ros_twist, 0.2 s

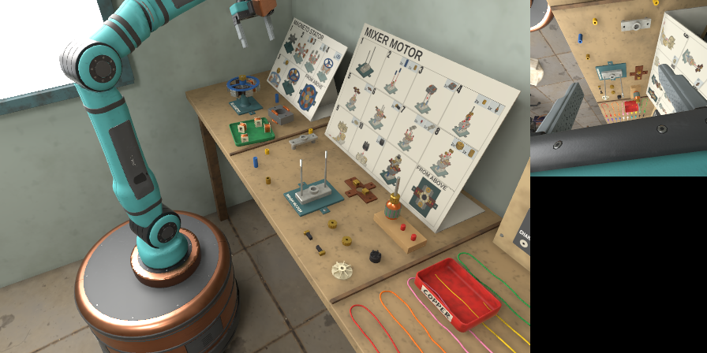R 451 309 355, 25 -37 -90, 83 56 0, 91. Camera 545 -952 802, -7 78 -63, 100 3 -7

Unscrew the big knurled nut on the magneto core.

twist: {linear: {x: -0.070, y: 0.158, z: -0.133}, angular: {x: 0.32, y: 0.18, z: -0.39}}
gripper: {position: 0.062}
